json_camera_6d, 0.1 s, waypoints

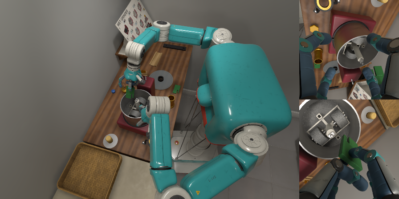R -95 -58 830, -16 70 70, -97 -25 3, 18, tips 0 24 85, 8 0 123, 0 55 124, -8 0 123. L -12 90 743, -19 32 93, -78 52 -34, 73, tips 0 43 123, 43 0 123, 0 -43 123, -43 0 123. Base. Camera 1885, -5 -52 -85
{"right": {"position": [-0.095, -0.058, 0.830], "rotation": [-0.196, 0.669, -0.717, -0.968, -0.249, 0.032], "gripper": 0.018, "thumb": [0.000, 0.024, 0.085], "index": [0.008, 0.000, 0.123], "middle": [0.000, 0.055, 0.124], "ring": [-0.008, 0.000, 0.123]}, "left": {"position": [-0.012, 0.090, 0.743], "rotation": [0.596, 0.790, -0.147, -0.780, 0.524, -0.342], "gripper": 0.073, "thumb": [0.000, 0.043, 0.123], "index": [0.043, 0.000, 0.123], "middle": [0.000, -0.043, 0.123], "ring": [-0.043, 0.000, 0.123]}, "base": [0.000, 0.000, 0.000]}

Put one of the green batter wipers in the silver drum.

{"right": {"position": [-0.131, -0.057, 0.858], "rotation": [-0.289, 0.707, -0.645, -0.951, -0.291, 0.107], "gripper": 0.019, "thumb": [0.000, 0.024, 0.085], "index": [-0.005, 0.000, 0.116], "middle": [0.000, 0.055, 0.123], "ring": [0.006, 0.000, 0.115]}, "left": {"position": [-0.018, 0.110, 0.736], "rotation": [0.580, 0.791, -0.195, -0.780, 0.470, -0.414], "gripper": 0.073, "thumb": [0.000, 0.044, 0.123], "index": [0.044, 0.000, 0.123], "middle": [0.000, -0.043, 0.123], "ring": [-0.044, 0.000, 0.123]}, "base": [0.000, 0.000, 0.001]}
